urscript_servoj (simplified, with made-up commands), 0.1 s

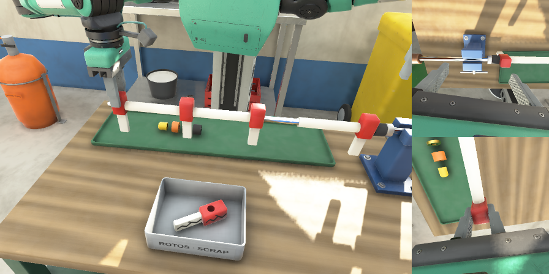R joints 88 35 -80 100 -90 98 -34, 587 -135 149, 1 1 -100, 99 17 1, 27. L joints 140 71 -126 102 107 -99 27, 507 473 264, 0 0 -100, 0 -100 0, 110. Torso joints 546. Camera 1035 193 454, -76 -21 -62, -29 96 3
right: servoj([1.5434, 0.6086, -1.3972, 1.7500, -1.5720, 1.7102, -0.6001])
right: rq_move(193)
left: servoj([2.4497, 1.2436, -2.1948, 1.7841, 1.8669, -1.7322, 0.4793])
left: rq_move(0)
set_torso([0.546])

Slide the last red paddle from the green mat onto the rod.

right: servoj([1.5423, 0.5912, -1.3968, 1.7502, -1.5713, 1.7083, -0.5816])
right: rq_move(254)
left: servoj([2.4492, 1.2436, -2.1944, 1.7847, 1.8667, -1.7319, 0.4805])
